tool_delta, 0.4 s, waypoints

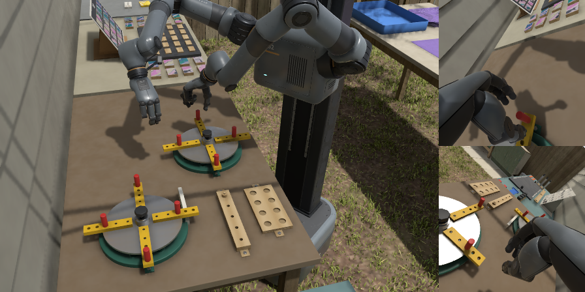R -220 701 1134, 0 100 0, 43 0 -90, 15, tips 16 31 124, 25 63 125, 6 62 125, -13 41 67. L -81 754 1314, 0 100 0, 87 0 -49, 50, tips 17 -13 124, 27 -80 124, 6 -80 125, -13 -40 66. Base. Camera 871, 0 58 81, 100 0 0

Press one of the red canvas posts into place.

R500500500500500500501t500500500i500501500m500500500r500500500 L492537417499501500499t500500500i500500500m500500500r500500500 B500500500
